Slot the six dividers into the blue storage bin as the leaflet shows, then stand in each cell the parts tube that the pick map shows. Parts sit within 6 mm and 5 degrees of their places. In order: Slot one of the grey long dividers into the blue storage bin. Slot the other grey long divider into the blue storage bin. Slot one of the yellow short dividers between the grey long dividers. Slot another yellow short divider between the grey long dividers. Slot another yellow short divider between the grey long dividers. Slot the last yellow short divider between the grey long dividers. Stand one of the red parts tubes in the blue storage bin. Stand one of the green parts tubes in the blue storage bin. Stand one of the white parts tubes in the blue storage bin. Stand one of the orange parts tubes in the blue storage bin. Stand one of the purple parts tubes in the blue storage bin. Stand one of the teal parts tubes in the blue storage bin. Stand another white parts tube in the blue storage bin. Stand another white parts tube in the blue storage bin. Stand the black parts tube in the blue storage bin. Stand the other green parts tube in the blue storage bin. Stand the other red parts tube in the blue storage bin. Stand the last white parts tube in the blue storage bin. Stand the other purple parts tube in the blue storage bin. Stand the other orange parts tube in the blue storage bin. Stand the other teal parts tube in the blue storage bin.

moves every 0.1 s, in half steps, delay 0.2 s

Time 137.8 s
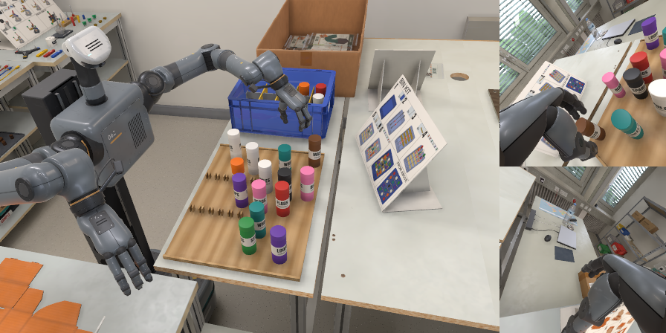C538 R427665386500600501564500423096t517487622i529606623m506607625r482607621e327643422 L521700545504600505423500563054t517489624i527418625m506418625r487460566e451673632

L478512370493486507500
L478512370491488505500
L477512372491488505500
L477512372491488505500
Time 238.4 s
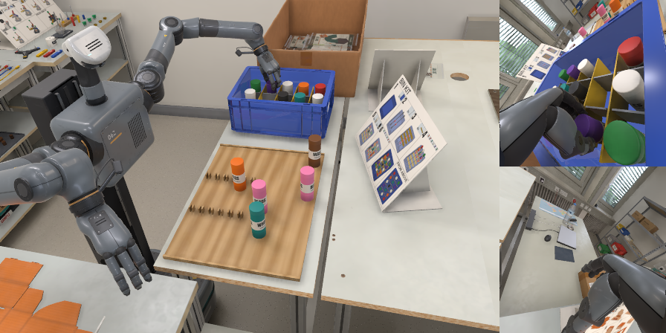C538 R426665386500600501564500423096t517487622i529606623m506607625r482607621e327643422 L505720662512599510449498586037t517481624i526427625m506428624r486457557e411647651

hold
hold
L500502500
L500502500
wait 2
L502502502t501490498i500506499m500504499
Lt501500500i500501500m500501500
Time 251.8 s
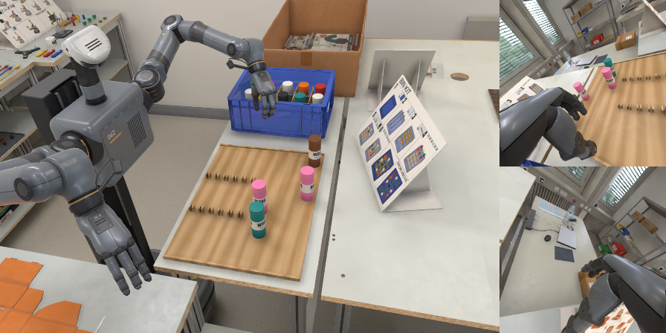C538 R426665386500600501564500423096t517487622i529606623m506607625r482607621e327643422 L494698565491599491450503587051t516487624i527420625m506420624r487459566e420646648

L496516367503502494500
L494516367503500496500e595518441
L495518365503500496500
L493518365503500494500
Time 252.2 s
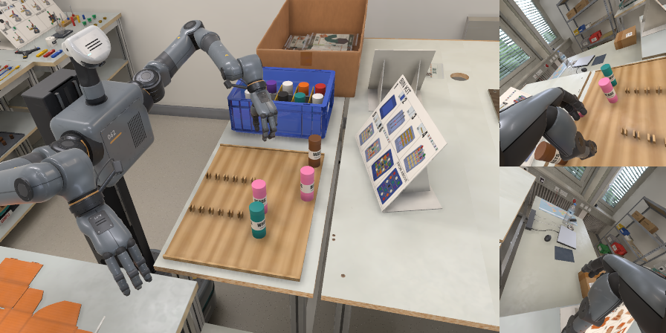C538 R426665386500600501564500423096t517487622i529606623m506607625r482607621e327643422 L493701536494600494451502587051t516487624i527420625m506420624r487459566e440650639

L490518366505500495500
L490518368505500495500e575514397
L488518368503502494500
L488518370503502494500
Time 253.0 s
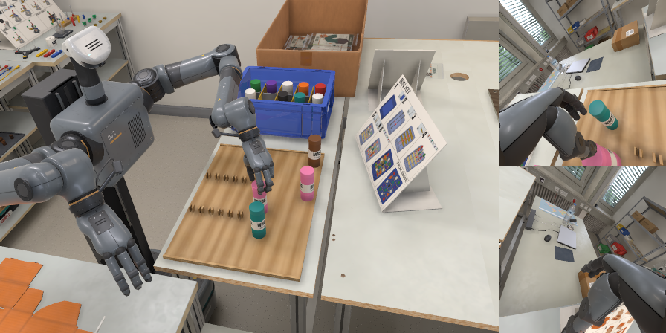C538 R426665386500600501564500423096t517487622i529606623m506607625r482607621e327643422 L488708480499600500453500588051t516487624i527420625m506420624r487459566e468657593

L498506467
hold
R502498502 L502502498
L502500500
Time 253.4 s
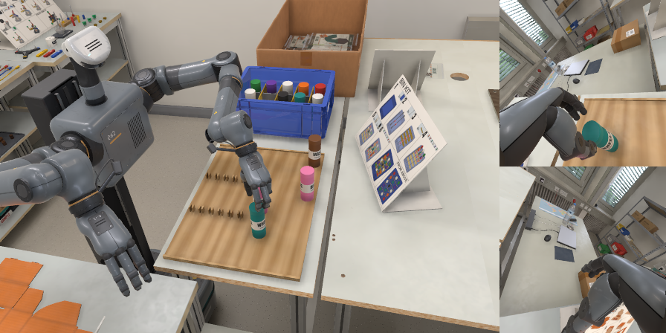C538 R426665386500600501564500423096t517487622i529606623m506607625r482607621e327643422 L487709471499600500453500588051t516487624i527420625m506420624r487459566e468657584

L500500500500500498500
R498500500
R498500500 L500500500
L500502500t500502500i500498500m500497501
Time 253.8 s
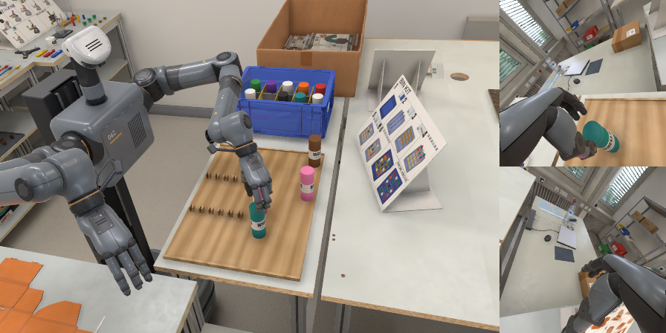C538 R427665386500600501564500423096t517487622i529606623m506607625r482607621e327643422 L487709471500600500453500588051t516487624i527420625m506420624r487459566e468657584

L502520500
L504538501m500498500
L504544501
L502542502
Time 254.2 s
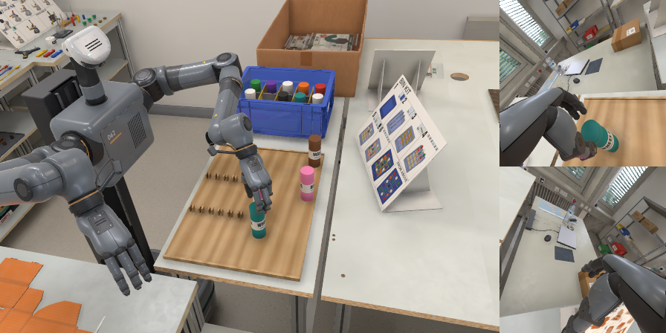C538 R426665386500600501564500423096t517487622i529606623m506607625r482607621e327643422 L487713471500600500453500588054t516489624i527418625m506418625r487459566e469659584

L500526502
hold
L498500500
hold
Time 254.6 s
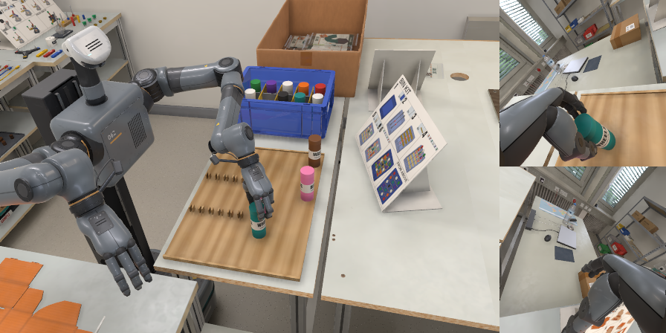C538 R426665386500600501564500423096t517487622i529606623m506607625r482607621e327643422 L487719471500600500453500588054t516489624i527418625m506418624r487459566e469662584

Lt500497500i500503500m500503500
Lt500495500i500505500m500505500
Lm500505500
Lt500496500i500505500m500505500
Lt500496500i499505500m500505500
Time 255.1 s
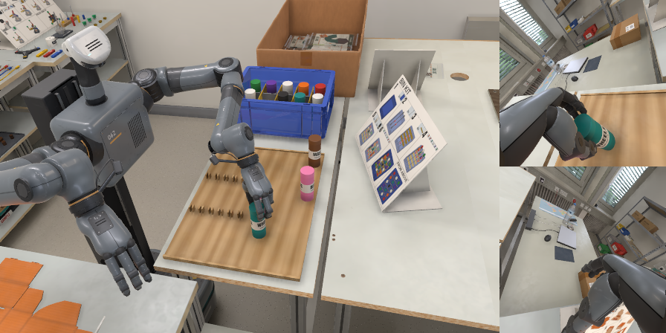C538 R426665386500600501564500423096t517487622i529606623m506607625r482607621e327643422 L487719471500600500453500588048t516486624i526421625m506421625r487459566e469662584

Lt500496500i499506500m500505500
Lt501500500i499506500m500505500
Li500501500m500505500
Lt501494499i500503499m500501499
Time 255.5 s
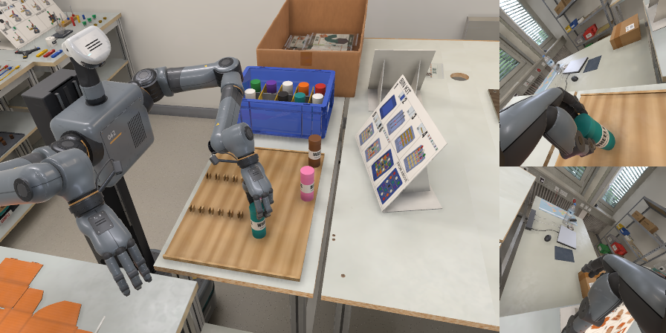C538 R426665386500600501564500423096t517487622i529606623m506607625r482607621e327643422 L487719471500600500453500588040t516483624i526427625m506427625r487459566e469662584

Lt500485498i500506499m500503499r500500498
Lt501480496i499509498m500505498r500500497
Lm500507498
L500494500t502482497i499511498m500509498r500500497
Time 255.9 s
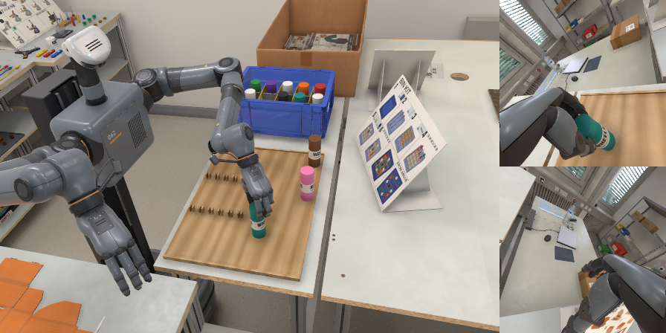C538 R426665386500600501564500423096t517487622i529606623m506607625r482607621e327643422 L487719471500600500453500588038t517482624i526427625m506428624r487459566e469662584

L500474500m500509497r500500497
L500448500t502482496
L498418500r500500497e494456501
L495396503
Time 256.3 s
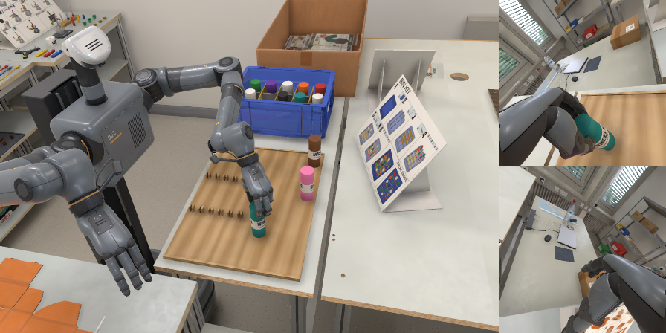C538 R426665386500600501564500423096t517487622i529606623m506607625r482607621e327643422 L487715471500600500453500588036t516481624i526428625m506429624r487459561e469660584

L496384522t502480496i499511498r500499497
L500390545500502502500t502479495i499512497
L504410574r500499498
L505434600m500509497r500499499e479472586
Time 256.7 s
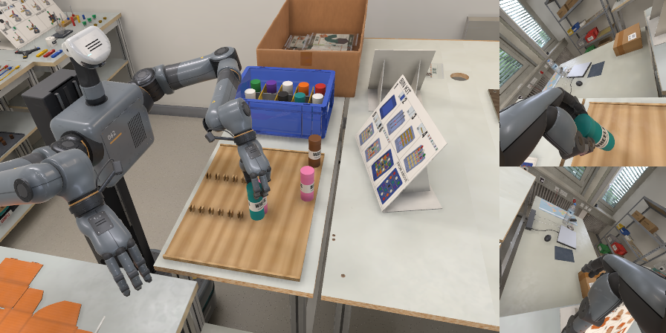C538 R426665386500600501564501423096t517487622i529606623m506607625r482607621e327643422 L487697473501600500452500588036t516481623i526428625m506429624r487459559e467652586

R501498504 L508458617502502500500e470480602
L507474623e464492605
R498500500 L507486625502502502500e456500604
L507492623e446500600
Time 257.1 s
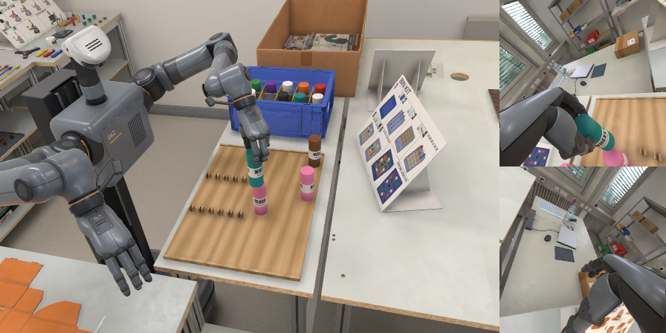C538 R426665386500600501564501423096t517487622i529606623m506607625r482607621e327643422 L489681496501600500454500589036t516481623i526428625m506429624r487458557e461646609

L509494623502502502500e437498595
L509494625502504502500
L509494627
L507494627
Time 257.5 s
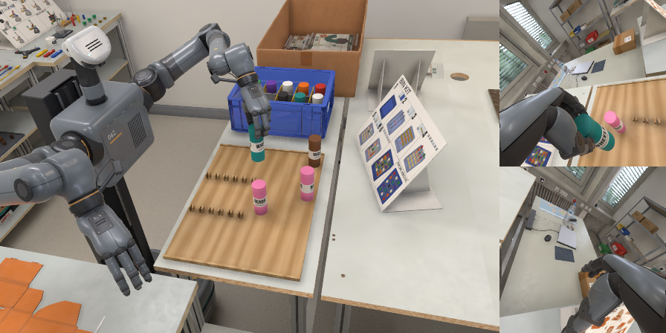C538 R426665386500600501564501423096t517487622i529606623m506607625r482607621e327643422 L491679522500600500455500589036t516481623i526428625m506429624r486458557e448646630

L507494625502502500500
R500500500 L509494623
L509494625500502502500
L509494625500502502500
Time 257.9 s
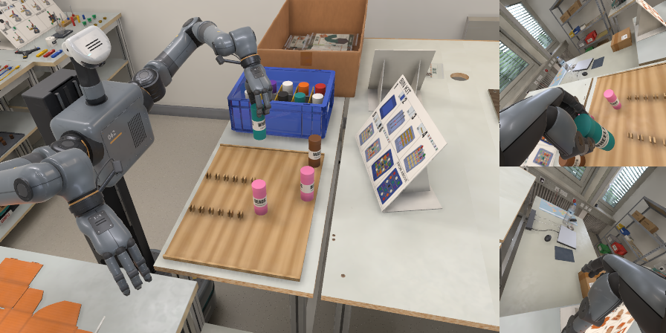C538 R426665386500600501564501423096t517487622i529606623m506607625r482607621e327643422 L493677546500600500456500590036t516481623i526428625m506429624r486458557e434645641

L509494625502502500500
L509494625502502500500
L509494625502502502500
L507494625502502502500e464504510
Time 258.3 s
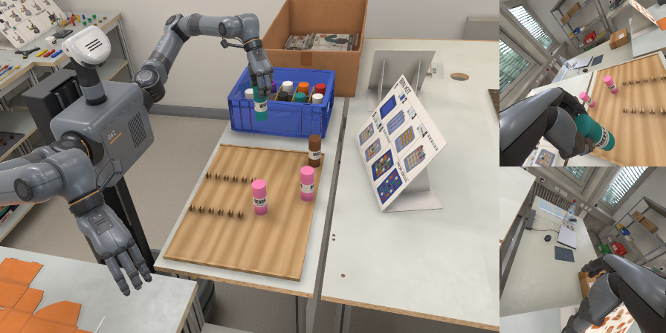C538 R426665386500600501564501423096t517487622i529606623m506607625r482607621e327643422 L495676576500600501458499591036t516481623i526428625m506429624r486458557e414644649

L509496625502502500500
L509496625
L509500627502502500500
L507504623
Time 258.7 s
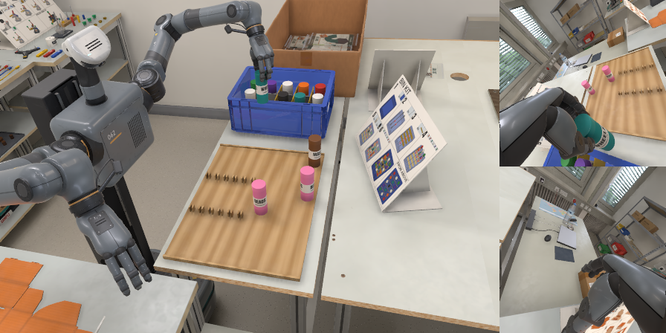C538 R426665386500600501564500423096t517487622i529606623m506607625r482607621e327643422 L497674600499600501459499591036t516481623i526428625m506429624r486458557e408644651

L508520619
L507540611
L507564588
L506576560504502501500
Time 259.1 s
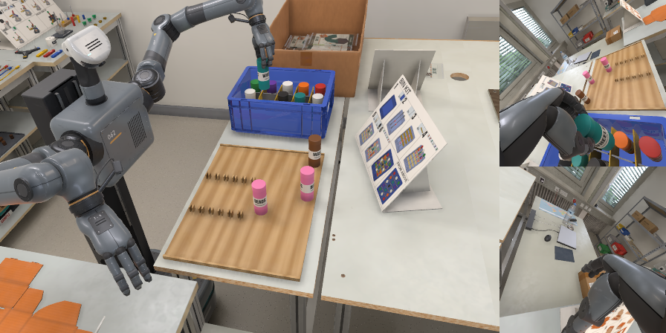C538 R426665386500600501564500423096t517487622i529606623m506607625r482607621e327643422 L499677629499600501460499592036t516481623i526428625m506429624r486458557e407645651

L503564531
L500542510502500500500
L500522500
L500510500
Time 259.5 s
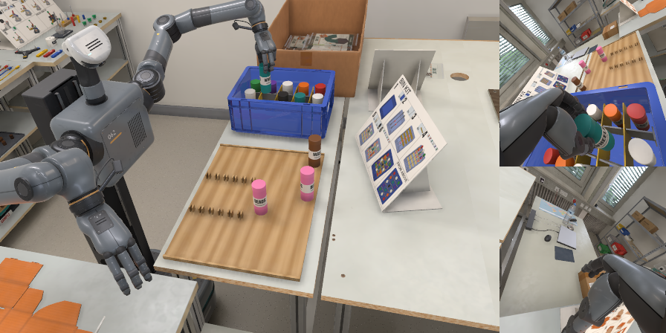C538 R427665386500600501564500423096t517487622i529606623m506607625r482607621e327643422 L500691641498600502461498592036t516481623i526428625m506429624r486458557e407645651

hold
L500500500
hold
hold
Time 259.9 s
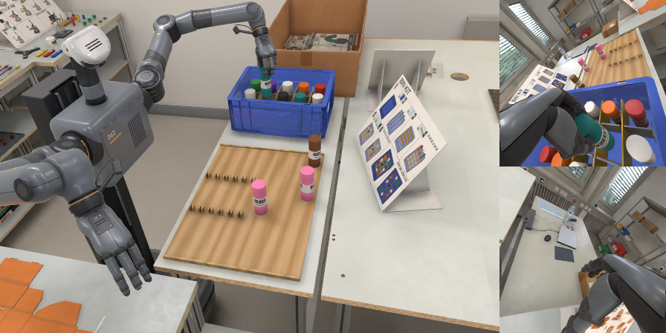C538 R426665386500600501564500423096t517487622i529606623m506607625r482607621e327643422 L500693641498600502461498592036t516481623i526428625m506429624r486458557e408645651

hold
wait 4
L498520500498500500500
L498544500496500499500
L498562500
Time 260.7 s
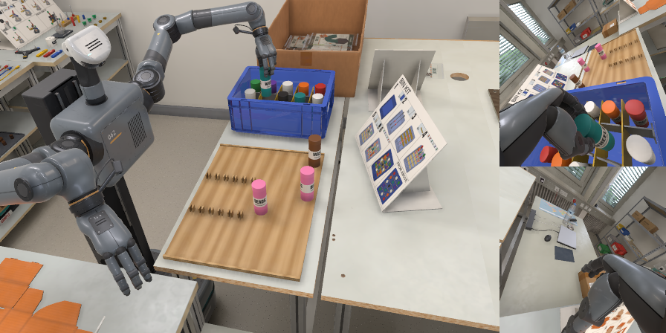C538 R426665386500600501564500423096t517487622i529606623m506607625r482607621e327643422 L500693641498600502461498592036t516481623i526428625m506429624r486458557e407645651

L500572500
L500578502
L500576500
L498560500
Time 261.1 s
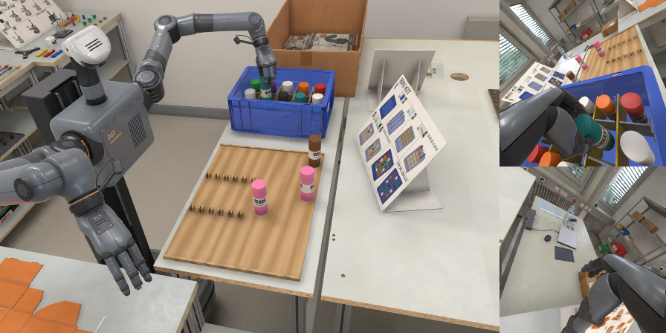C538 R426665386500600501564500423096t517487622i529606623m506607625r482607621e327643422 L499708641498600500461499592036t516481623i526428625m506429624r486458557e409646651

L498544500
L498524500
hold
hold
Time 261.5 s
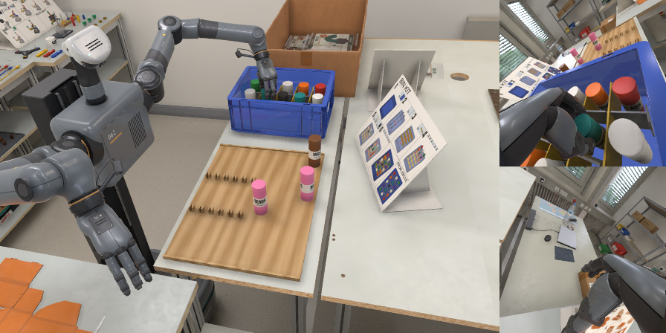C538 R426665386500600501564500423096t517487622i529606623m506607625r482607621e327643422 L499720640498600499461500592036t516481623i526428625m506429624r486458557e411646651

hold
Lt501490499i500506499m500504499
Lt500499500i500501500m500501500
Lt500501500i500499500m500499500
Lt500501500i500498500m500498500
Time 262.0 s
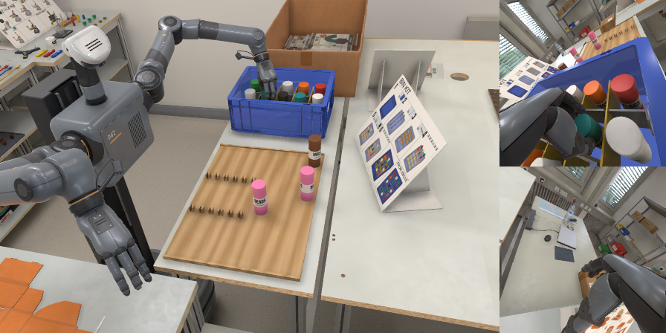C538 R426665386500600501564500423096t517487622i529606623m506607625r482607621e327643422 L499720641498600500461500592037t516482624i526428625m506429624r486458557e411646651

Lt500501500i500498500m500498500
Lt500502500i500497500m500497500
Lt501507500i501492500m500491500r500501504
Lt501505500m500492500r500501505
Lr500501505
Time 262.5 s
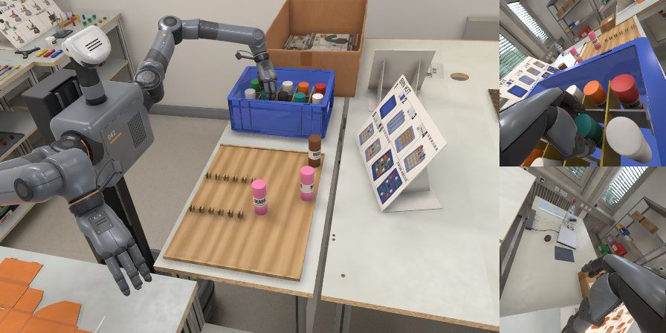C538 R426665386500600501564500423096t517487622i529606623m506607625r482607621e327643422 L499720641498600500461500592044t516485624i526424625m506425625r487458557e411646651

Lr500501505
L500488500r500501505
L500464500
L498434502t500499500
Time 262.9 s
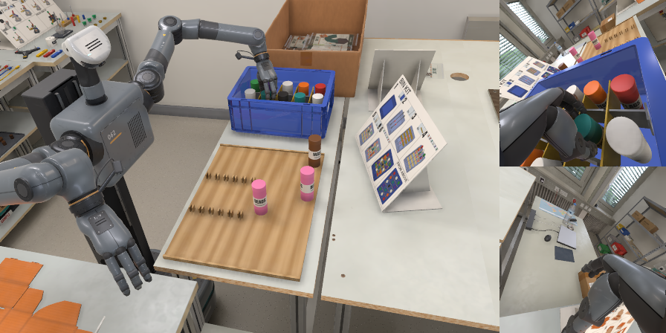C538 R426665386500600501564500423096t517487622i529606623m506607625r482607621e327643422 L499719641498600500461500592055t517489624i527418625m506418625r487460565e410646651

L495408505500498500500
L488396520500492500500e473500503
L479398541498486502500
L468414566498478502500
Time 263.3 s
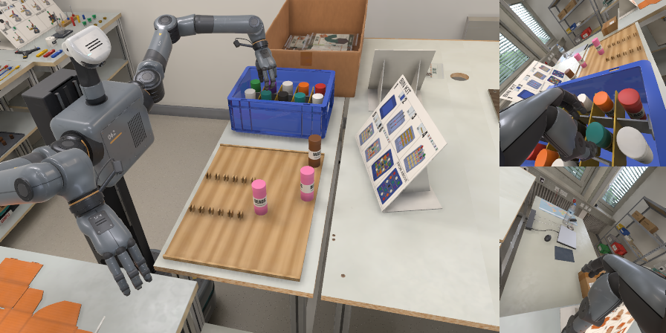C538 R426665386500600501564501423096t517487622i529606623m506607625r482607621e327643422 L498701643499600500459499591054t517489624i527418625m506418625r487460566e406645652

L461432585500474500500
R502500502 L455450598502472500500
R500500500 L452466603502470500500
L451478605502470500500
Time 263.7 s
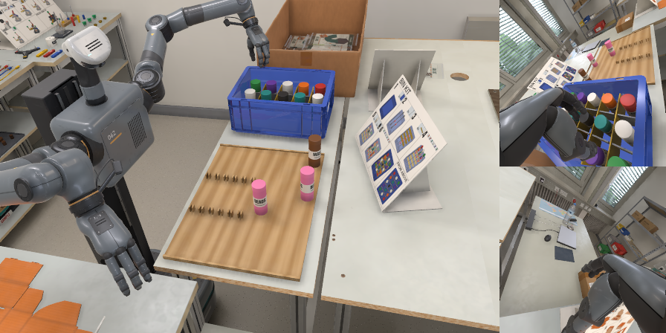C538 R426665386500600501564500423096t517487622i529606623m506607625r482607621e327643422 L490685660499600500443499582054t517489624i527418625m506418625r487460566e398644652

L451488605502470502500
L451492607502468502500
L453494608502468500500
L451496607502470500500
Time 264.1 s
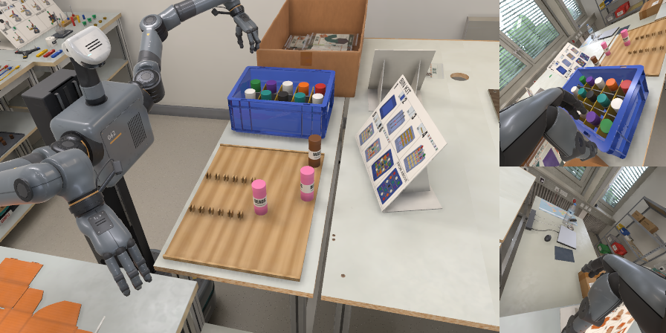C538 R426665386500600501564500423096t517487622i529606623m506607625r482607621e327643422 L480681683498600501425498566054t517489624i527418625m506418625r487460566e394644652

L451496605502472500500
L458496592502478500500
L467496573502486500500
L477498549502490500500
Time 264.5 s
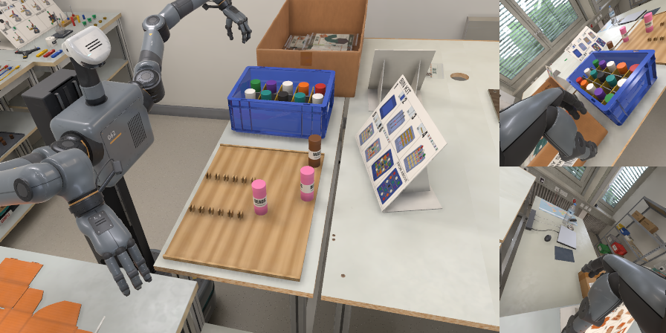C538 R426665386500600501564500423096t517487622i529606623m506607625r482607621e327643422 L470680706498600501413498549054t517489624i527418625m506418625r487460566e399645652

L490500525
L496500510
hold
hold
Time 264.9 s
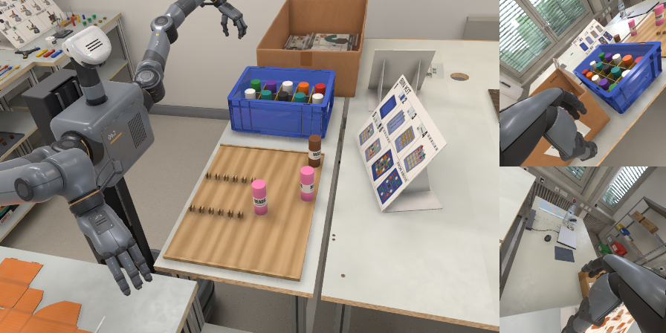C538 R426665386500600501564500423096t517487622i529606623m506607625r482607621e327643422 L467680713498600501411498546054t517489624i527418625m506418625r487460566e405646652

hold
hold
hold
hold
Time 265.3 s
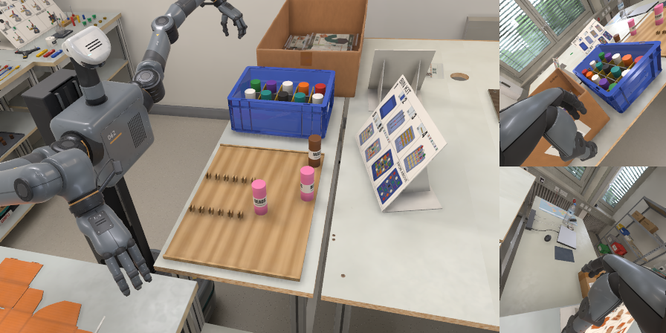C538 R426665386500600501564500423096t517487622i529606623m506607625r482607621e327643422 L467680713498600502411497546054t517489624i527418625m506418625r487460566e405646652

hold
hold
hold
hold
